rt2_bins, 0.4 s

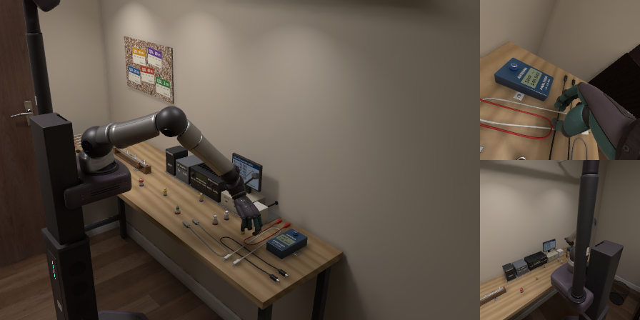R 459 -435 78, 12 -3 -99, -14 -99 2, 21, tips 14 29 124, 23 65 126, 6 66 126, -10 40 66, -21 39 60. Base. Camera -537 -1418 969, 62 67 -40, 74 -67 4

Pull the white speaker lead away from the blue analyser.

0 140 128 98 129 139 152 252 129 140 124 128 121 126 128 122 126 128 128 125 128 128 126 128 128 128
